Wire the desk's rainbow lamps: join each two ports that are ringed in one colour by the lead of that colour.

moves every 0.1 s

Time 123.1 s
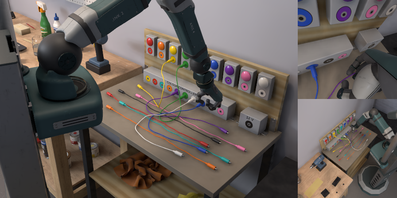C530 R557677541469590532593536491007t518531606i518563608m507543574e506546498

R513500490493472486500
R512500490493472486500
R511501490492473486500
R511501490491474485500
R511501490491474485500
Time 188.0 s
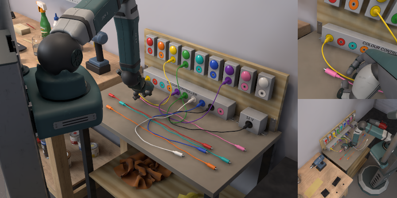C530 R491691582476591534580500560007t518531606i518563608m506544574e476558530

R499500500500500500500
R500501500
R500506500
R500512500
R500514501
R501512502500499499500
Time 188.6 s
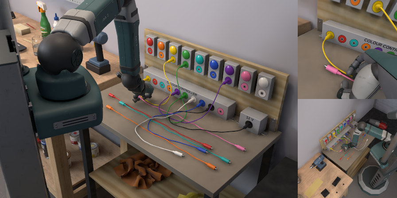C530 R491695582475591534580500560007t518531606i518563608m506544574e476561532

R502508504
R502504506
R501502508500500501500
R499502509
R498502510
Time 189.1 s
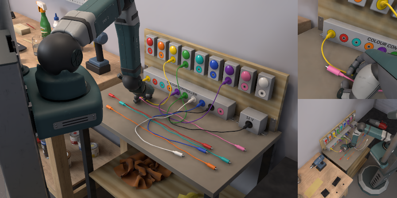C530 R491697585475591534580499560007t518531606i518562607m506544574e476564532

R496503509500499501500i499502501
R497503506
R498502503i499503502
hold
Ri499504503
